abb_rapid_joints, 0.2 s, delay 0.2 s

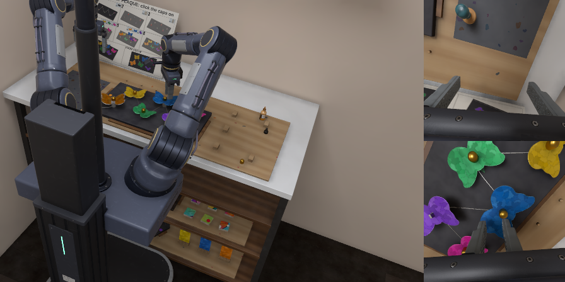R joints -12 47 22 88 -38 64 102, 480 -12 945, 0 0 -100, 77 64 0, 25. L joints 18 42 4 58 -23 75 1, 578 402 982, 0 0 -100, -18 98 0, 108. Torso joints 523. Base. Camera -795 -530 1905, 74 18 -65, 34 -93 13
T_ROB_R: MoveAbsJ [-12.0,47.0,22.2,88.2,-38.1,63.6,101.6], vmax, fine, tool0;
T_ROB_R: g_MoveTo 25.0;
T_ROB_L: MoveAbsJ [17.6,42.3,4.5,58.2,-23.3,75.5,0.9], vmax, fine, tool0;
T_ROB_L: g_MoveTo 108.3;
Set_torso [522.6];
Set_base [0.0,0.0,0.0];

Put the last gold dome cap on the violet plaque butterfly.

T_ROB_R: MoveAbsJ [-1.5,33.7,24.0,101.8,-36.6,61.1,95.0], vmax, fine, tool0;
T_ROB_L: MoveAbsJ [17.5,42.3,4.5,58.1,-23.3,75.6,0.9], vmax, fine, tool0;
